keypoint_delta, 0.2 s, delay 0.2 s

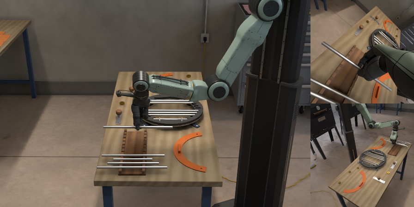R -85 1020 1781, 0 96 -26, 1 26 96, 6, tips 20 45 148, 31 70 150, 8 70 150, -14 52 67. Base. Camera 1140, 0 45 89, 100 0 0

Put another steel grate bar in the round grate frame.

R529502604499495490499494478t503524491i498489496m499489495r500500500 B500500500
